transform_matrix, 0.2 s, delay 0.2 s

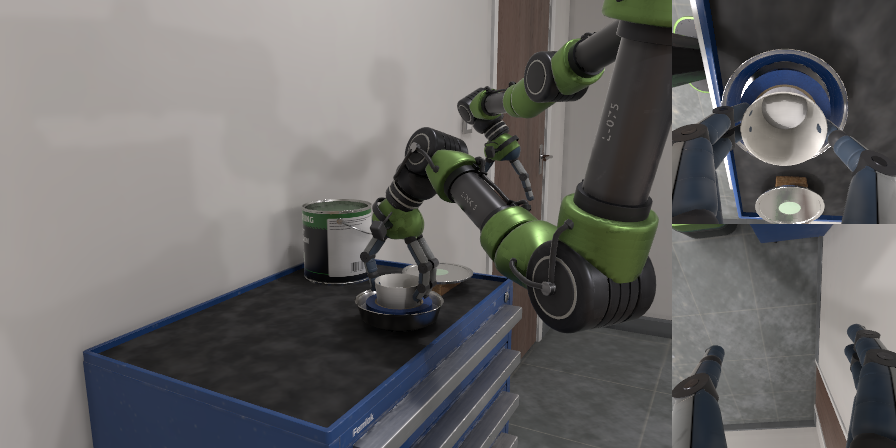R 529 -683 125, 0 0 -100, 100 0 0, 126, tips 0 -75 146, 12 74 147, -12 74 147. L 486 -22 66, -1 0 -100, 100 -3 -1, 69, tips 0 44 145, 12 -41 147, -12 -42 147. Camera 29 854 382, 54 -82 -20, -84 -55 -3
right matrix: 0.000 1.000 -0.003 0.529 1.000 0.000 0.002 -0.683 0.002 -0.003 -1.000 0.125; gripper: 0.126; thumb: 0.000 -0.075 0.146; index: 0.012 0.074 0.147; middle: -0.012 0.074 0.147
left matrix: 0.034 0.999 -0.006 0.486 0.999 -0.034 -0.003 -0.022 -0.004 -0.006 -1.000 0.066; gripper: 0.069; thumb: 0.000 0.044 0.145; index: 0.012 -0.041 0.147; middle: -0.012 -0.042 0.147

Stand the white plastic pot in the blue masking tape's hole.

right matrix: -0.035 0.999 -0.004 0.531 0.999 0.035 0.003 -0.681 0.003 -0.004 -1.000 0.125
left matrix: 0.033 0.999 -0.005 0.486 0.999 -0.033 -0.004 -0.021 -0.004 -0.005 -1.000 0.063; gripper: 0.054; thumb: 0.000 0.041 0.145; index: 0.012 -0.038 0.147; middle: -0.012 -0.039 0.147
